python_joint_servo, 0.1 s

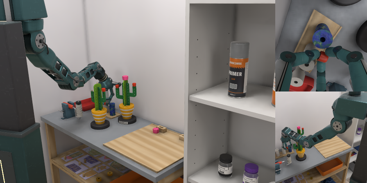R joints 1 40 59 -18 -63 -152, 655 -44 85, 0 0 -100, -90 44 0, 15, tips 0 -12 149, 16 9 152, -15 9 151. Torso joints 714. Base. Camera -993 -877 724, 89 34 -30, 35 -94 -3
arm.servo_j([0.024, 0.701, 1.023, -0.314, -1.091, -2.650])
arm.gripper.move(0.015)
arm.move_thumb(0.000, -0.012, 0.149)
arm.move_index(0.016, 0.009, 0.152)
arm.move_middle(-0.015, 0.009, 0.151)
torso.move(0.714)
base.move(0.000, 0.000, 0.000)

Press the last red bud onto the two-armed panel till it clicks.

arm.servo_j([0.024, 0.708, 1.085, -0.303, -1.160, -2.674])
arm.gripper.move(0.000)
arm.move_thumb(0.000, -0.013, 0.149)
arm.move_index(0.008, 0.005, 0.148)
arm.move_middle(-0.008, 0.005, 0.148)
